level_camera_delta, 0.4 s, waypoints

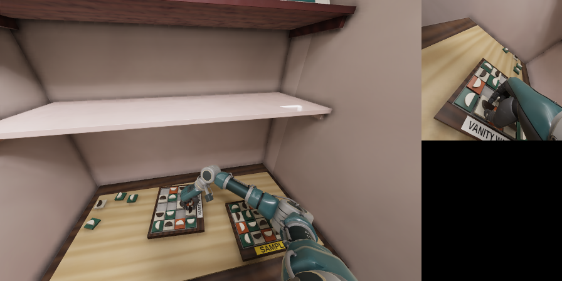R -101 621 432, 0 100 0, -99 0 -11, 6, tips 15 30 124, 16 58 125, 7 44 63, -10 42 56, -22 42 51. Base. Camera 692, 0 49 87, 100 0 0

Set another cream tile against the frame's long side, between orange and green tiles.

R501504500499500500494t501511497i502489496m500500500r500500500l500500500 B500500500
